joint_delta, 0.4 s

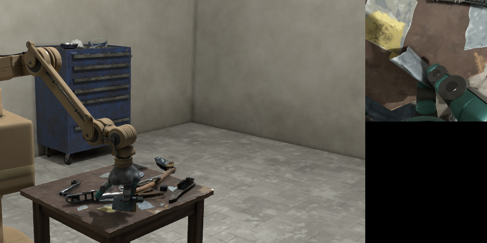R joints 73 79 131 1 87 -19, 251 -688 650, 3 -4 -100, 59 -81 5, 60, tips 0 -98 107, 11 6 121, -10 6 120. Torso joints 20. Camera -617 -1948 1262, 65 73 -22, 75 -66 3

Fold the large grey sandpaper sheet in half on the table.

R494467536480448403485t500500500i497498499m503499499
